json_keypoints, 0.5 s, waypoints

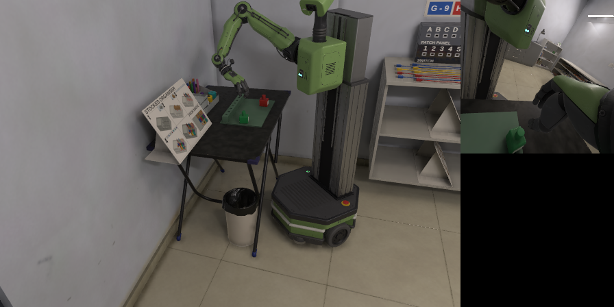R 350 -230 875, -17 18 -97, -22 95 21, 31, tips 15 24 125, 23 70 125, 7 70 125, -10 40 65. Base. Camera 1131 1383 1628, -33 -78 -53, -90 42 -6
{"arm": {"points": [370.6, -250.9, 991.4, 355.2, -253.8, 869.7, 344.0, -205.3, 880.7], "thumb": [15.2, 23.8, 124.6], "index": [23.3, 69.8, 125.2], "middle": [6.9, 69.8, 125.4], "ring": [-10.1, 40.0, 65.5]}, "base": [0.0, 0.0, 0.000]}

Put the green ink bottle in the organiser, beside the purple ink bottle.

{"arm": {"points": [370.9, -250.5, 916.8, 355.5, -253.6, 795.1, 344.5, -204.6, 806.1], "thumb": [15.3, 22.3, 124.6], "index": [23.3, 71.3, 125.2], "middle": [6.4, 71.9, 125.4], "ring": [-10.1, 40.1, 64.7]}}
